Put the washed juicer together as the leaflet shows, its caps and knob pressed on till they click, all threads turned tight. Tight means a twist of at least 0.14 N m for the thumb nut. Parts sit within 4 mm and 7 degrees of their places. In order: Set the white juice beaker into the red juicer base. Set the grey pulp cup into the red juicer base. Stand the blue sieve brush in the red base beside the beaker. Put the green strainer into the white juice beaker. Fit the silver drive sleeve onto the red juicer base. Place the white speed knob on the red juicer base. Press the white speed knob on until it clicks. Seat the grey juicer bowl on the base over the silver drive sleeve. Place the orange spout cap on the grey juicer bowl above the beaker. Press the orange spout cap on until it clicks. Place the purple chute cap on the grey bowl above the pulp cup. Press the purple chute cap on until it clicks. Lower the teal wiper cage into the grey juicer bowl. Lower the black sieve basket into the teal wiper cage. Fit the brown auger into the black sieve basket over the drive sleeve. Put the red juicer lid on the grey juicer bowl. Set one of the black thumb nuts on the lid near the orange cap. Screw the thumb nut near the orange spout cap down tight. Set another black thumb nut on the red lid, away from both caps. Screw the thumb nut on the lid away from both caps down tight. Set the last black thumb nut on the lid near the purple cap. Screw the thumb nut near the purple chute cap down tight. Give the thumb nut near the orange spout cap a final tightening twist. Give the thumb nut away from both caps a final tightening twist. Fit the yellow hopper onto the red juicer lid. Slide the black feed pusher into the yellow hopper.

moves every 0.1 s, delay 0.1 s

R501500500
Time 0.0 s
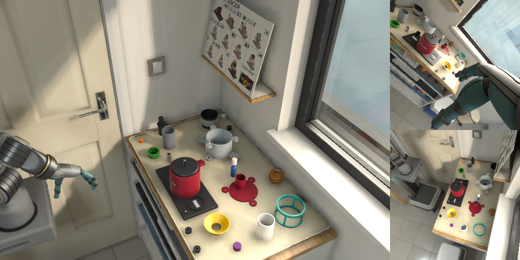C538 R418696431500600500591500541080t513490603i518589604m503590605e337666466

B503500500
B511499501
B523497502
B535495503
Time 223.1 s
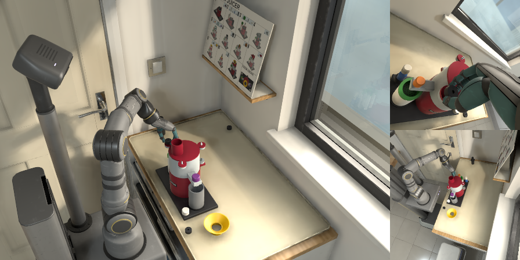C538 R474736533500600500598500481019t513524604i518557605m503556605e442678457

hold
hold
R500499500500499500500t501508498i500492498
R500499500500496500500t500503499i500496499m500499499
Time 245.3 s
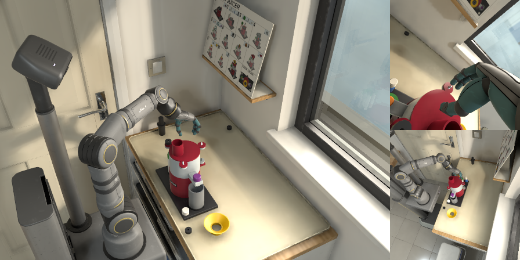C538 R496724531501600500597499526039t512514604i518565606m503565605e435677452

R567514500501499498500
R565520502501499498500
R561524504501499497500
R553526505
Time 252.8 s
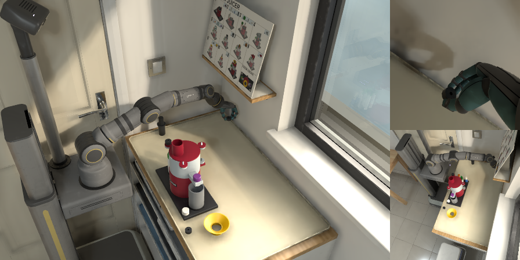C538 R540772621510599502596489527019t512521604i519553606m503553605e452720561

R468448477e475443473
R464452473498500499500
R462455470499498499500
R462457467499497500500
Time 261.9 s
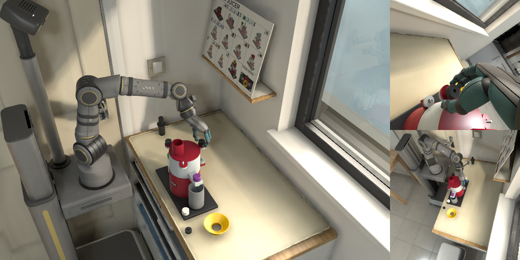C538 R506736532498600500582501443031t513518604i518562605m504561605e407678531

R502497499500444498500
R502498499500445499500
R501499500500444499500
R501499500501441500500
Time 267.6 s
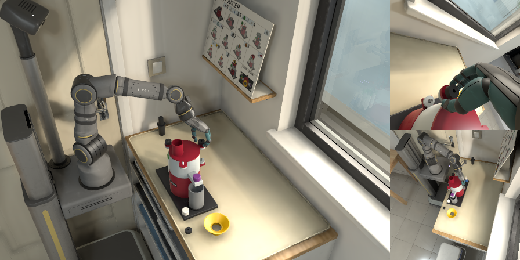C538 R506736532498600501592502460028t513519604i518561606m503560605e405677531

R502498499500444498500
R501499499500444499500
R501499500500441500500
R501499500500438500500
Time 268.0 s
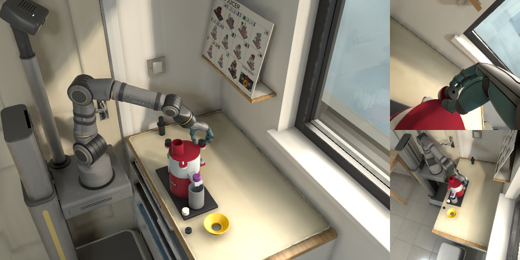C538 R506736531499600500596501527028t513519604i518560606m503560605e404677530

R501499500501435499500
R501500500501434499500e547516467
R501500500501434500500
R501500499500435500500
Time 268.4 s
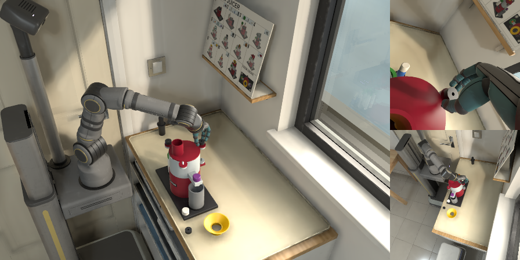C538 R506735531500600500557500582028t513519604i518560606m503560605e417680522

R500500499500435500500
R500501499500435500500
R500501499500447501500
R500501499500469501500
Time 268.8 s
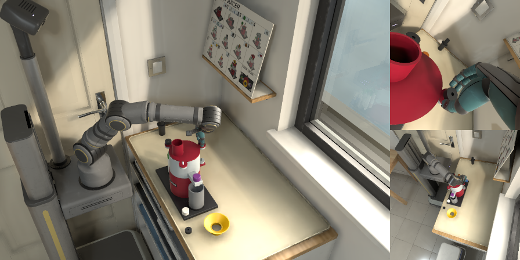C538 R506735531501600500470500595028t513519604i518560606m503560605e437692513

hold
R499499500
hold
hold
R501499501500501500500t500505500i500493500m500495500
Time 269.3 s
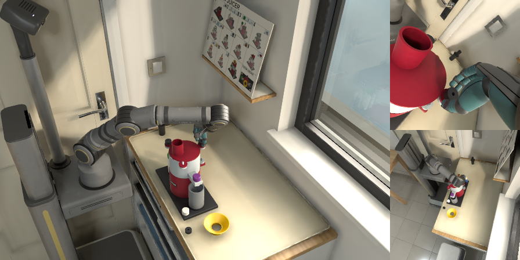C538 R506735531500600500453500588028t513519604i518560606m503560605e444698513

R501499500500504500500t500511500i500489500m500489500
R500500500500513500500t500503500i500497499m501499500
R499500501500525500500t500506498i499498498m501501499
R499500501500541500500t501511496i499495497m501501498
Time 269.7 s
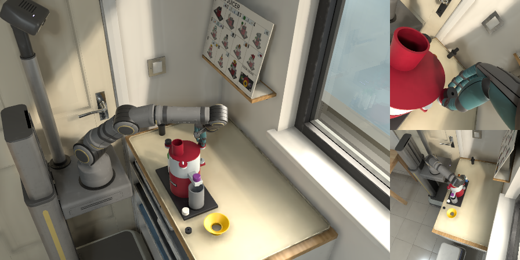C538 R506735531500600500458500591020t513522605i518555606m503555606e442697513

R500500502500554500500t502513496i499494498m500498499
R500499502500562500500t503513496i500493498m500497499
R500499502500565500500t503512497
R500499502500566499500
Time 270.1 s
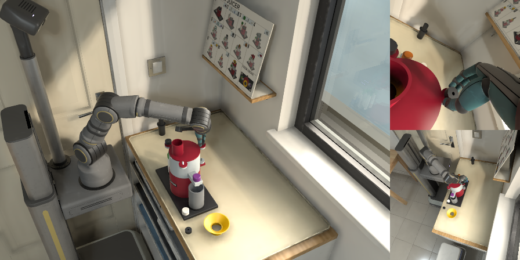C538 R506736531499600500516501599020t512523604i518554604m504556604e428686515

R500499502500566499500
R501499501500566499500t503512497m500497499
R501499501500565500500m500496499
R501499501500562500500
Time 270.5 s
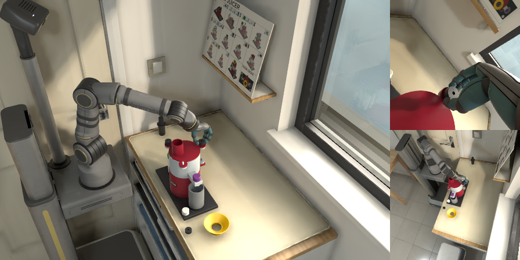C538 R506736531499600500589501546019t512524604i518555605m504557604e410678526

R501499501499558500500
R501500501499556500500
R501500501499556500500
R501500501499558500500
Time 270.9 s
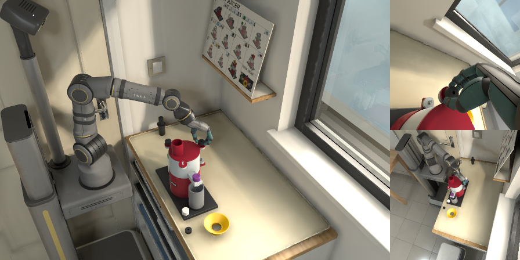C538 R506736531499600501597502476019t512525604i518556605m503557605e403677532

R501499500499561499500
R501499500498564499500i499490498e550510481
R501499500498566500500
R501499499499567500500
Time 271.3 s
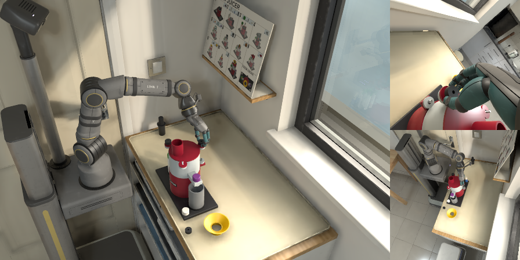C538 R506736531500600501562501422019t513525604i519556605m503557605e413679528

R501499499499567500500
R500499500498558501500
R499500501499536501500
hold
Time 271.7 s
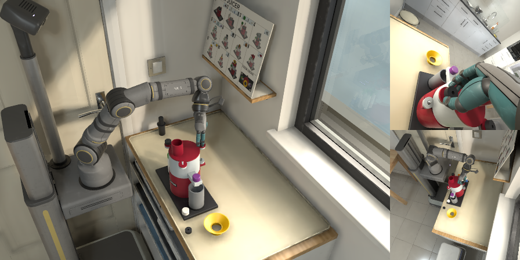C538 R507736531500600500480500402019t513524604i519556605m503557605e435688527

R499500500500503500500
hold
hold
Rt501507498i499495498m500498499
R500499501500496500500t500501500i500499500m500499500
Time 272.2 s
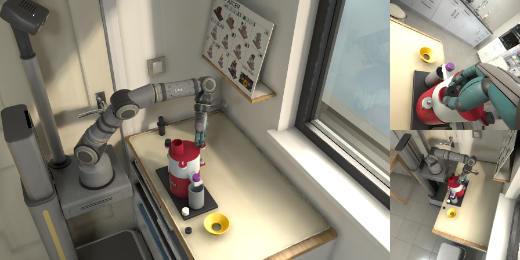C538 R507736531500600500473500404019t514524604i519556605m503556605e438690527

R499499501500486500500t500499500i500501500m500501500
R499499501500474500500t500498500i500501500m500502500
R499499500500458500500t500498500i500502500m500502500
R500499500500445500500t500498500i500502500m500503500
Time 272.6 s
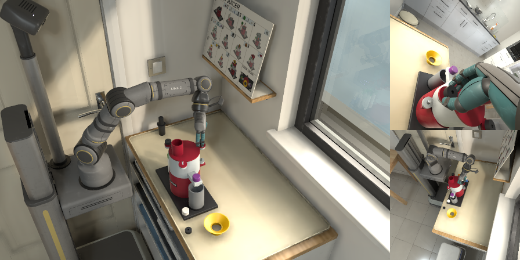C538 R506736531500600500493500400023t514522604i519558606m503558605e435688527

R499499500500437500500t500498500m500501500
R499500500500435500500
R499501500500436501500t499498500i499501500
R500500500501437500500
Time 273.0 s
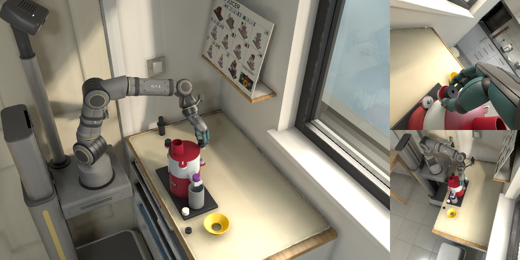C538 R506736531500600500556500417026t514521604i519560606m503559605e415679528

R500499500501440500500
R501498499501442499500m500501500
R502498499500444498500
R502499499500444498500
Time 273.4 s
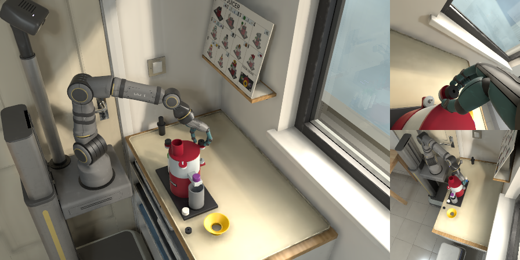C538 R505736531498600500599502486028t513519604i518561606m503560605e403677532

R501499500500442499500
R501500500500438500500t500499500
R501499500501435500500
R501500500501434500500e545513467
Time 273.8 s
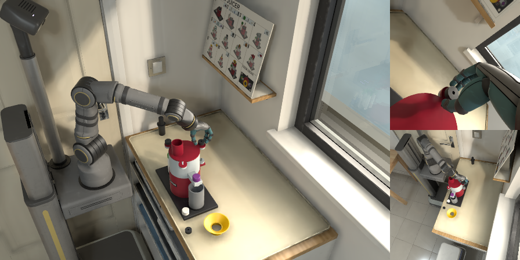C538 R506736531499600499583501555029t513519604i518561606m503560605e408678528

R501500500501434500500
R500500499501434500500
R500500499501434500500
R500500499501434500500
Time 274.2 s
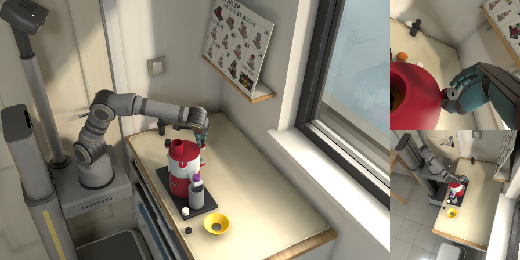C538 R506735531500600500516500599029t513519604i518561606m503560605e425684516

R501500499500441500500
R500501499500462500500
R500500500
hold
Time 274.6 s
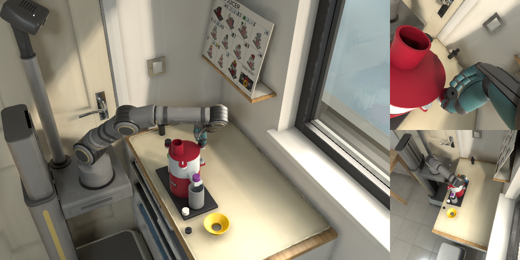C538 R506736531500600500456500590029t513519604i518561606m503560605e443697512

hold
R500500501500500500500
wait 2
R500499500500501500500t500503500i500495499m500497500
R500499500500504500500t500509500i500489499m500491500
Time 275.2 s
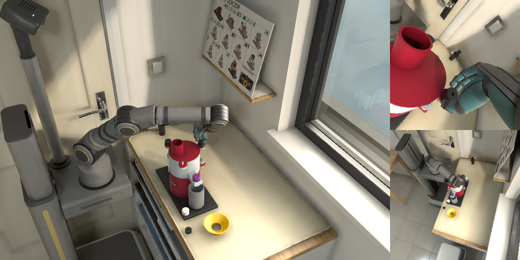C538 R506736531500600500453500588029t513519604i518561606m503560605e443697513

R500499500500513500500i500491500
R500500500500524500500t500503500i500499500m500501500
R500500501500541500500t500507497i499498498m500503499
R500500501500554500500t501512496i499496497m500501498
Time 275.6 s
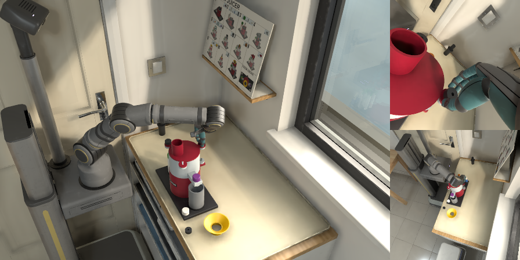C538 R506735531500600500466500594021t513521605i518554606m503555605e440694512

R500500502500563500500
R500499502500565500500t503512497i500492498m500496499
R500499502500566500500
R500499501500566500500
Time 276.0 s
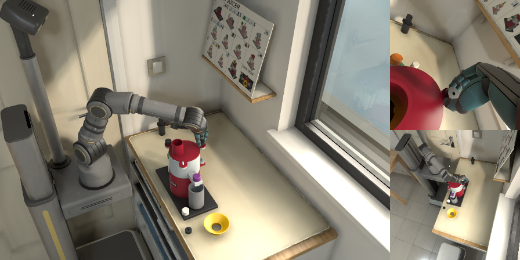C538 R506736531500600500546500589019t512523604i518554604m503557604e422683517

R500499500500566500500
R501499500500565500500
R501499501500561499500
R501500501499558500500
